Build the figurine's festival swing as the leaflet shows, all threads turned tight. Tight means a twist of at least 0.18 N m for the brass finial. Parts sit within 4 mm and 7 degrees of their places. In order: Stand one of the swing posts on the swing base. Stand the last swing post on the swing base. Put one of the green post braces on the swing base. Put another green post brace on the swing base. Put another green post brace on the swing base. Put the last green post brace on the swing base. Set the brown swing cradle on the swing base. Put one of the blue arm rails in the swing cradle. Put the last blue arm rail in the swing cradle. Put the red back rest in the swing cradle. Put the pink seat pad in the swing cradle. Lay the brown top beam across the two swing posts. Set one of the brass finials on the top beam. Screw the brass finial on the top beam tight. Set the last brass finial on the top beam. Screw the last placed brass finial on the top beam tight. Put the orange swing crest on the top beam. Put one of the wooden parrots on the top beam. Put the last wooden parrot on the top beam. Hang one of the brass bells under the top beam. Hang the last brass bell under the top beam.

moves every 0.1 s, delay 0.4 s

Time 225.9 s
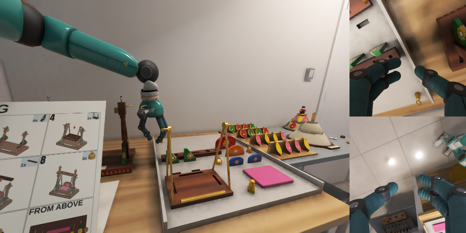C511 R615492198500600500400500509029t500476645i512523646m488523647e565415145 L478544356504599514404500526020t500519645i512482647m488482646e408462328 E546511

L507501499496540506500
L508501499496543506500
L508500499496544506500
L508499499496543506500
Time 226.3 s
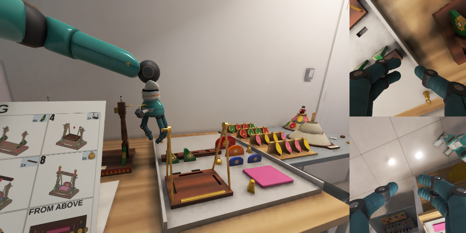C511 R615492198500600500400500509029t500476645i512523646m488523647e565415145 L480544356503599511412498547020t500519645i512482647m488482646e409463329 E546511

L508500500496543506500e516503506
L508501500495543506500e517502506
L507500499495544506500
L507501498496544506500
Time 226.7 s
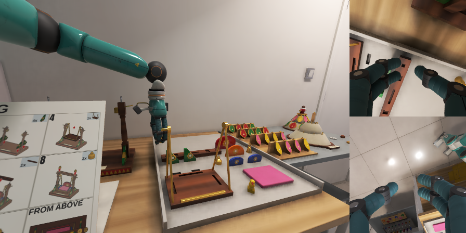C511 R615492198500600500400500509029t500476645i512523646m488523647e565415145 L483544356499600504457496590020t500519645i512482647m488482646e414465331 E546511

L508500499496543505500
L508501499494543504500
L508500499493543504500
L508500499492543503500
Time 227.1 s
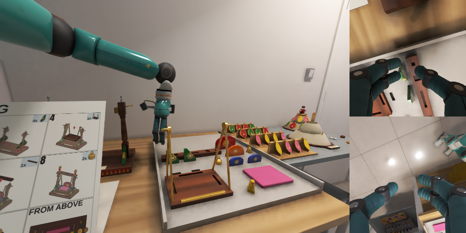C511 R615492198500600500400500509029t500476645i512523646m488523647e565415145 L486544355491600500519502598020t500519645i512482647m488482646e421467334 E546511

L508500500491543502500
L507500500489543502500
L507500499488542501500e516502503
L508501499487542501500
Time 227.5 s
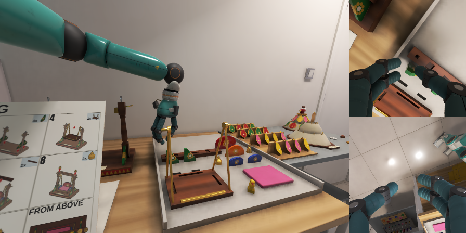C511 R615492198500600500400500509029t500476645i512523646m488523647e565415145 L489544355485599499573512567020t500519645i512482647m488482646e427469335 E546511

L508501499487542501500
L508500500487542501500
L507500500487542501500
L508501499487542501500
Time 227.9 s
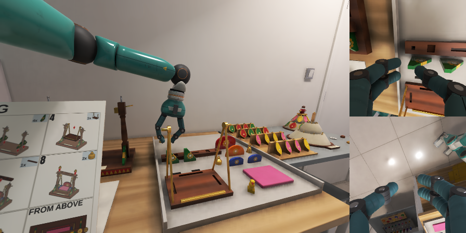C511 R615492198500600500400500509029t500476645i512523646m488523647e565414145 L492544354480598494598520509020t500519645i512482647m488482646e433471337 E546511

L508501499487542501500
L508500499487542501500
L507500499487541501500
L506500499490533501500
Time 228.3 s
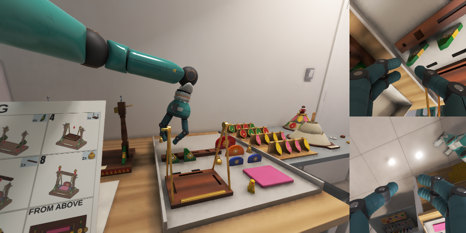C511 R615492198500600500400500509029t500476645i512523646m488523647e565415145 L495544354473596490583518447020t500519645i512482647m488482646e440473337 E546511

L504501499492524501500
L502500500496513500500
L501500500499505500500
hold
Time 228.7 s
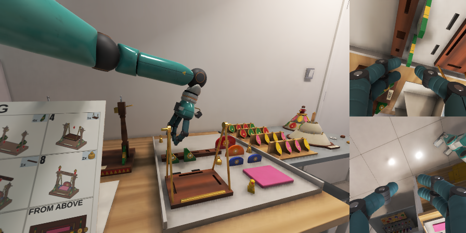C511 R615492198500600500400500509029t500476645i512523646m488523647e565415145 L498544353465593490538504408020t500519645i512482647m488482646e447475338 E546511

hold
L498508498
L495516496
L494523496499500501500
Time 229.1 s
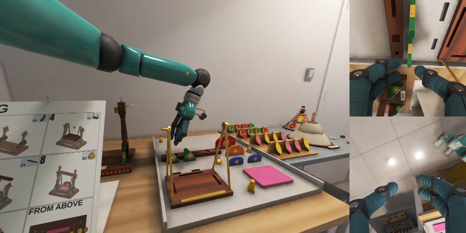C511 R615492198500600500400500509029t500476645i512523646m488523647e565415145 L499544353463593492522500402020t500519645i512482647m488482646e450476337 E546511

L495524497e500508500
L497522498e501507499
L498518499e500506499
L498514500
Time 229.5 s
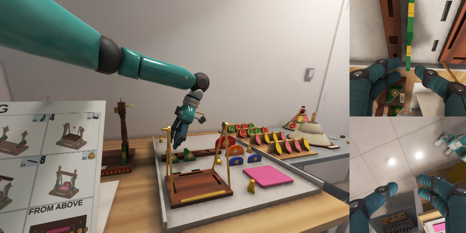C511 R615492198500600500400500509029t500476645i512523646m488523647e565415145 L498549352463593492522500402020t500519645i512482647m488482646e449477337 E546511

L498511499
L499505500
L500502500
hold
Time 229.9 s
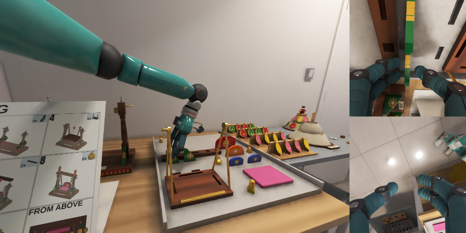C511 R615492198500600500400500508029t500476645i512523646m488523647e565415145 L496558352463592491522499402020t500519645i512482647m488482646e449481337 E546511

Lt500497501i500503501m500504500
Lt500496501i500503501m500505500
Lt500496500i500503501
Lt500494500i500504501m500505500
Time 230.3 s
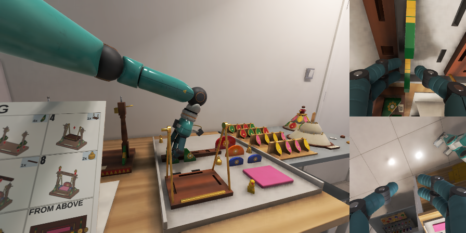C511 R615492198500600500400500509029t500476645i512523646m488523647e565415145 L496560352463592491522500402020t500519645i512483646m488482646e450482337 E546511

Lt500494500i500503501m500505500
Lt500495500i500504501m500505500
Lt500500499i500499500m500505500
Lt500495498i500502499m500503499
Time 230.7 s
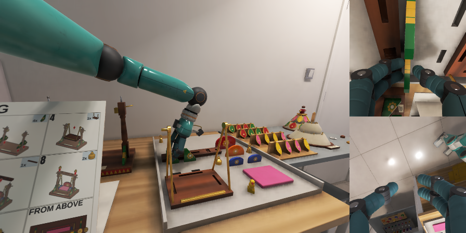C511 R615492198500600500400500509029t500476645i512523646m488523647e565415145 L496560352463592491522500402011t500515646i512487646m488486646e450482337 E546511

Lt500487494i500508496m500508496
L500500500t500479490i500515494m500512494
Lt500481491m500513494
Lt500486493i500512495m500511495
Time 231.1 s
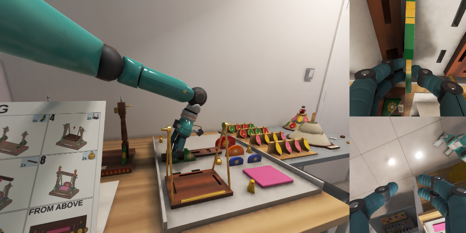C511 R615492198500600500400500509029t500476645i512523646m488523647e565415145 L496560352463592491522499402006t500513646i512490647m488490647e450482337 E546511

L500499500
hold
L500500500
hold
hold
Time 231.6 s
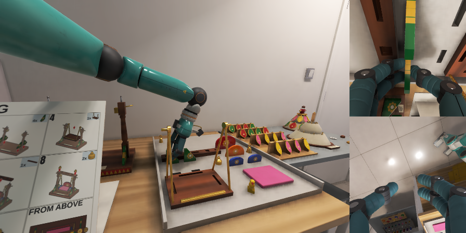C511 R615492198500600500400500509029t500476645i512523646m488523647e565415145 L496560352463592491522499402003t500510645i512490646m488490646e450482337 E546511

L500493500
L500486500500499500500
L500481500500495499500
L499478500500490499500
L498471502501480498500
L494468505501470497500
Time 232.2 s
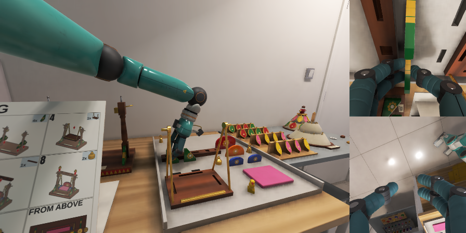C511 R615492198500600500400500509029t500476645i512523646m488523647e565415145 L496559352462592491522499402003t500510645i512490646m488490646e449482337 E546511

L483478512499464498500
L473491520497462500500
L464502527495461503500
L460506530494461503500
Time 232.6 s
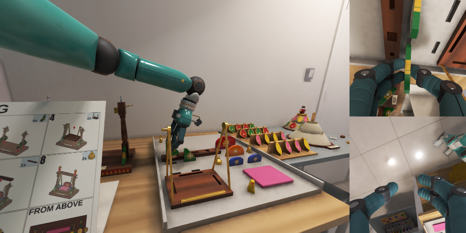C511 R615492198500600500400500509029t500476645i512523646m488523647e565415145 L496549352466593486537500407003t500510645i512490646m488490646e446477338 E546511

L458509531495460503500
L458509530495461504500i500513494m500512494
L460509528495463504500
L465508525496467503500t500487494i500512495m500511495
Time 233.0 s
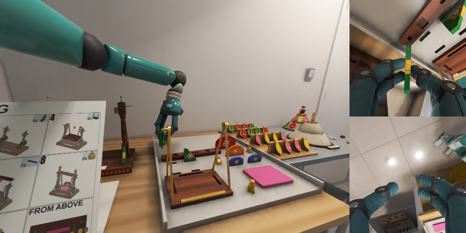C511 R615492198500600500400500509029t500476645i512523646m488523647e565415145 L486543359479592467580497441003t500510645i512490646m488490646e437475337 E546511

L473505519497476502500
L483503512498484501500
L492502506499492501500
hold
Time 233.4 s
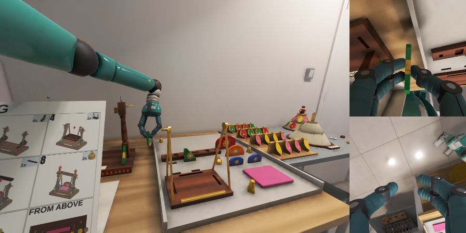C511 R615492198500600500400500509029t500476645i512523646m488523647e565415145 L469547371498588453600499495003t500510645i512490646m488491646e431479337 E546511

hold
hold
L490500498501500500500
L478501495501499499500
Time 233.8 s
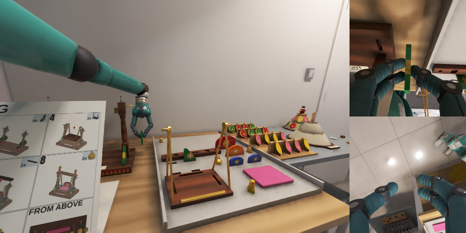C511 R615492198500600500400500509029t500476645i512523646m488523647e565415145 L461549377510586451598501522003t500510645i512490646m488491646e431483337 E546511

L466501492501499499500
L459500491501500499500
L456499490
L456499490
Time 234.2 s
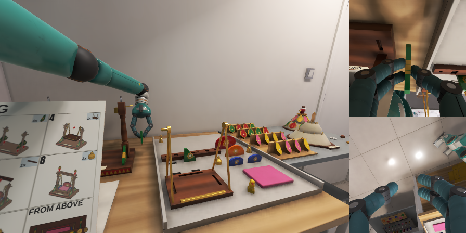C511 R615492198500600500400500509029t500476645i512523646m488523647e565415145 L459549377510587451598501521003t500510645i512490646m488491646e430482336 E546511

L456500490
L455500490
L455499490
L456499490
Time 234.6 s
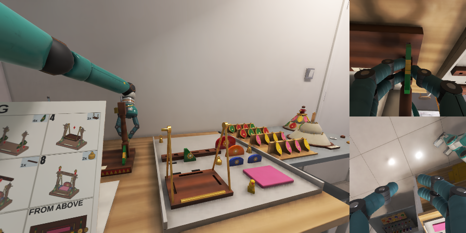C511 R615492198500600500400500509029t500476645i512523646m488523647e565415145 L443549373511587453598500522003t500510645i512490646m488491646e415478332 E546511

L456499490
L455499490
L455500491
L456500491
